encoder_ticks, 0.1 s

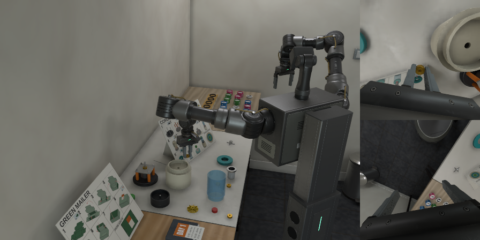R joints 141 32 -132 97 -76 40 144, 518 -326 382, 0 0 -100, 0 100 0, 110. L joints 103 52 -119 115 -69 0 148, 453 368 103, 0 0 -100, 4 100 0, 22. Torso joints 745. Base. Camera -1043 1169 1092, 81 -41 -42, -45 -89 0
3651,2415,547,3150,1188,2499,3684,110,3217,2643,693,3352,1259,2043,3733,22,745,0,0,2048

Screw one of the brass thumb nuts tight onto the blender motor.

3651,2415,548,3152,1188,2499,3686,110,3252,2677,685,3235,1231,2098,3645,0,745,0,0,2048
